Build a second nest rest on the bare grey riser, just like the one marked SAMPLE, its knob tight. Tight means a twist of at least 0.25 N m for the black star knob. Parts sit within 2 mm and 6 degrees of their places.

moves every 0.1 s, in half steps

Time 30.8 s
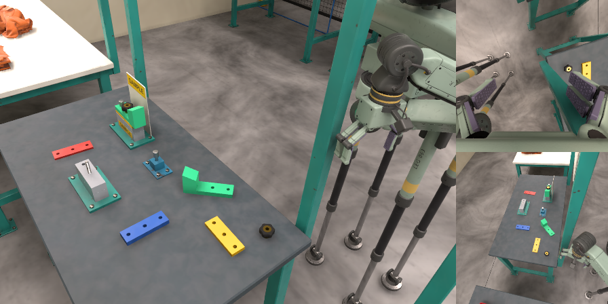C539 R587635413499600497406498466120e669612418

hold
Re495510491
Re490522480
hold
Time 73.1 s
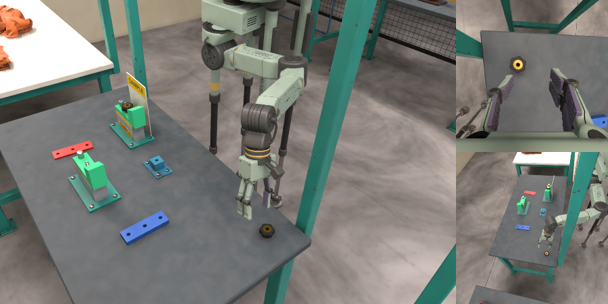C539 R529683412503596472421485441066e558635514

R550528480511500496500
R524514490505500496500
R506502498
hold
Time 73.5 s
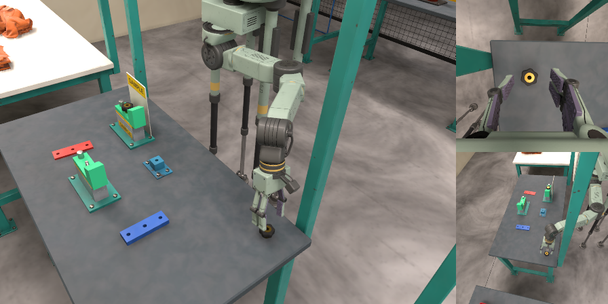C539 R536687410505597477421490440066e555637511

R499498498500500500500
hold
R498500501
hold
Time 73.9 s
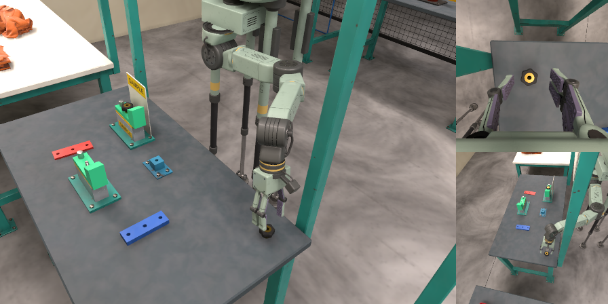C539 R536687410505597477421490440066e554636511

R500502500502500499500
R500508500511500503500
R498518501523500506500
R498532501529500506500
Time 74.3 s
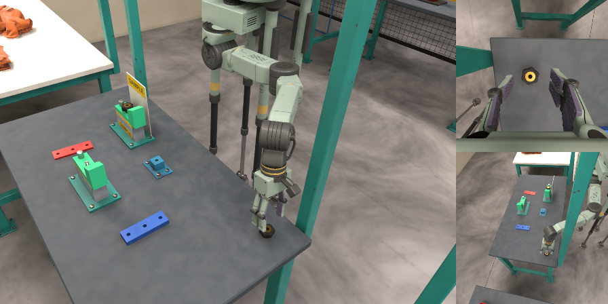C539 R536689410502599486421493439066e549637507

R497542503528500504500
R497546503518500503500
R498542501506500500500
R501528502
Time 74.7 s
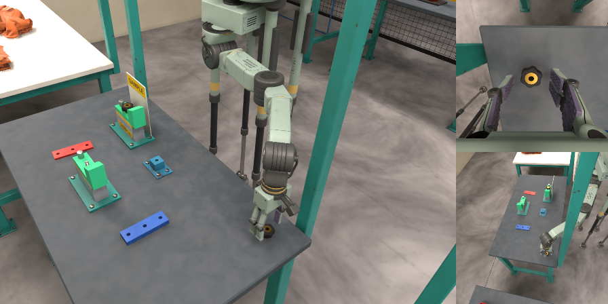C539 R535698410500600500421500439066e538642500

hold
R502500499
hold
R500500500500500500462
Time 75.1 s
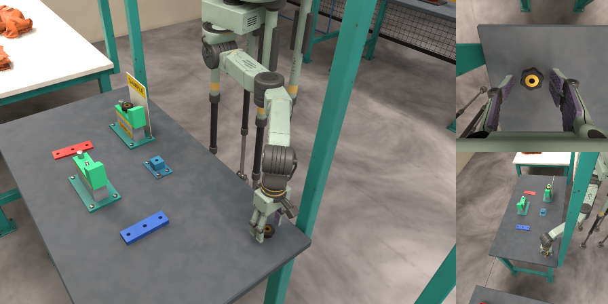C539 R535699410500600500421500439066e539643501

hold
hold
hold
hold
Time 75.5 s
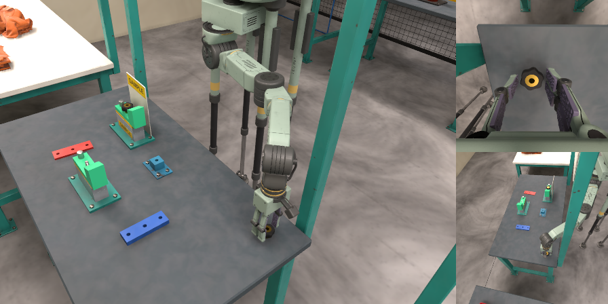C539 R535699410500600500421500439047e539643501

hold
hold
hold
hold
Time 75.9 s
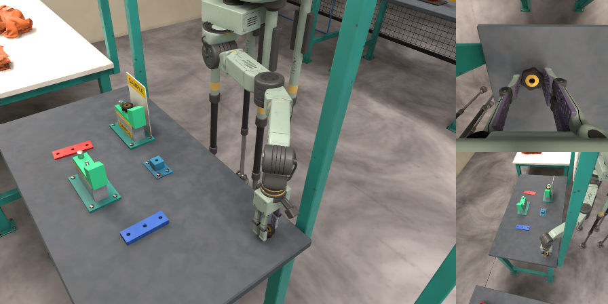C539 R535699410500600500421500439040e539643501

hold
hold
hold
R498474501
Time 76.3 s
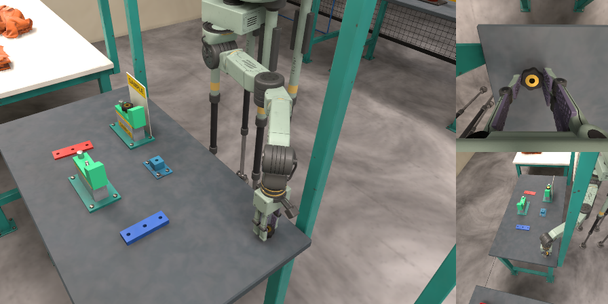C539 R535699410500600500421500439040e539643501

R495446506500498500500
R479424521500494500500
R460414540500488500500
R446410554500484500500
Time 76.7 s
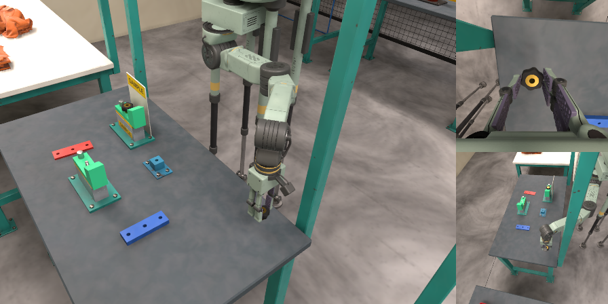C539 R529682416501600499425500434040e543635504

R435406566502482501500
R427412568502482501500
R419416569502480501500e513460521
R410426567502476501500e502468514
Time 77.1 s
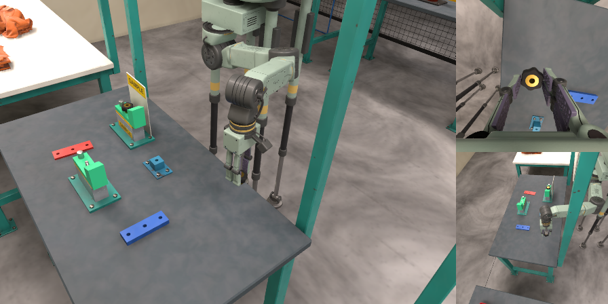C539 R513664431501600499435500424040e549625510

R402438563502474501500e489466505
R389446559502474501500
R383456555502474501500
R377466550502472501500
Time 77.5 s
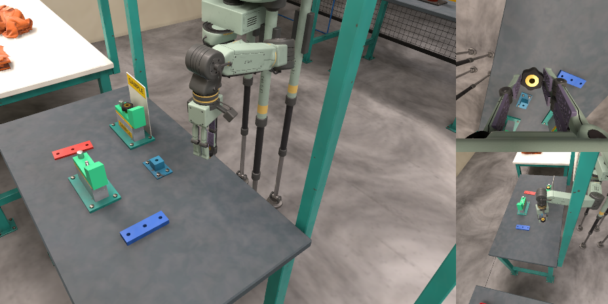C539 R489653443501600500452500412040e545617510

R374474547501470502500
R371482544501470502500
R374490541501472502500
R371496535501472502500
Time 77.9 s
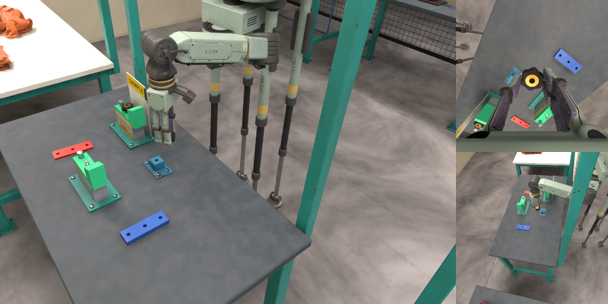C539 R461649452500600500472500404040e532612506

R369502530500472500500
R369510523500472500500
R369522517500472500500
R372538506499474502500
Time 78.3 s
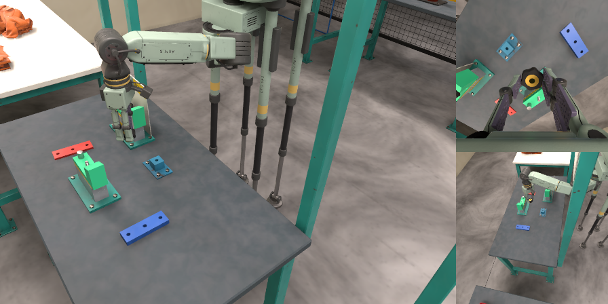C539 R432653456501600501493501400040e511610501

R379548495499476502500e398532481
R383556488499476502500
R393558485498478501500
R416548486498484501500
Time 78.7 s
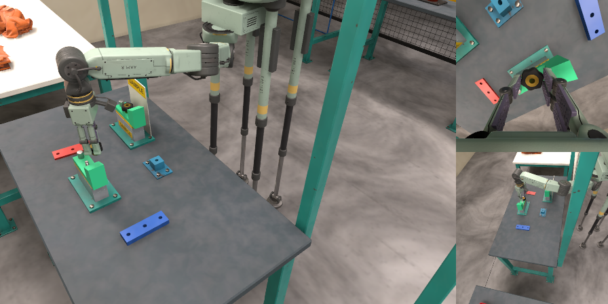C539 R408665454501600501510501401040e487617498

R443534490498490501500
R473516494
R493504496499498502500
hold
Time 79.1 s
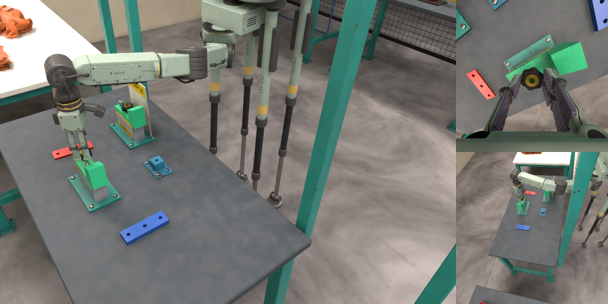C539 R403668453500600500514500401040e479620499

hold
R502502499
R500504500
R499508498
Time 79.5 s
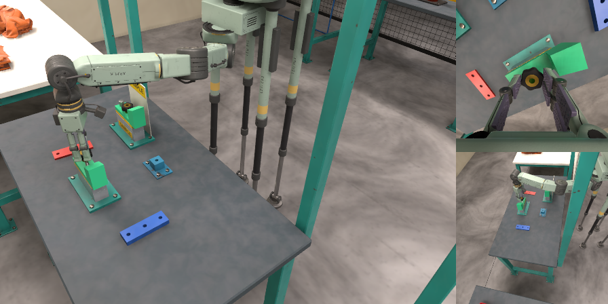C539 R403668453500600500514500401040e479621499

R499510498
R500510500
R500508500
R500508500
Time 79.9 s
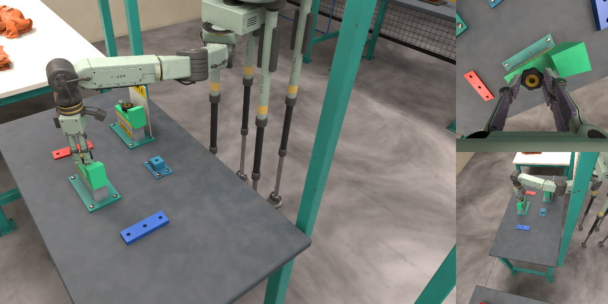C539 R403671453500600500514500401040e480622498

R500510500
R502512499
R502512499
R500508500498500501500
